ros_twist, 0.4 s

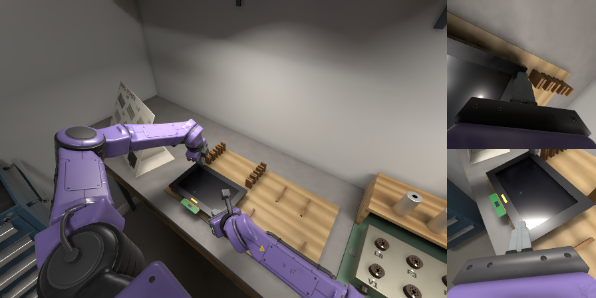R 368 324 64, 22 71 -67, 95 -30 0, 0. L 512 546 59, 25 9 -96, 90 34 27, 0. Base. Camera 110 54 701, 55 50 -67, 67 -74 0

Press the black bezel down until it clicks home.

right_twist: {linear: {x: -0.002, y: -0.002, z: 0.037}, angular: {x: 0.00, y: 0.00, z: 0.00}}
right_gripper: {position: 0.000}
left_twist: {linear: {x: 0.000, y: 0.000, z: 0.038}, angular: {x: 0.00, y: 0.00, z: 0.00}}
left_gripper: {position: 0.000}
cmd_vel: {linear: {x: 0.000, y: 0.000}, angular: {z: 0.000}}
